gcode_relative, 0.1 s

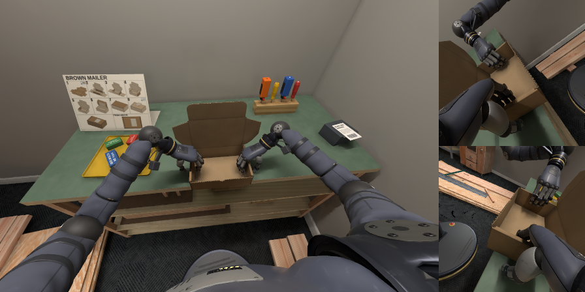R 440 -230 902, -26 8 -96, 13 99 5, 35, tips 15 22 124, 21 72 125, 4 72 125, -12 72 121, -28 76 109. L 486 21 936, 0 1 -100, 11 99 1, 39, tips 15 -20 125, 21 -74 126, 4 -74 126, -12 -74 122, -27 -76 109. Base. Head -13 49. Camera 129 -18 1474, 64 -15 -75, -23 -97 0

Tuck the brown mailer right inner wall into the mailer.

T1 G91 G1 X3.1 Y2.5 Z9.0 A-1.1 B-3.8 C-0.4 S34.8
T1 M100 (little) 0.5 -1.2 0.0
T2 G91 G1 X0.0 Y0.0 Z0.0 A0.0 B0.0 C0.0 S34.6
T2 M100 (thumb) 0.0 -1.9 -0.5
T2 M100 (index) 0.0 1.7 -0.5
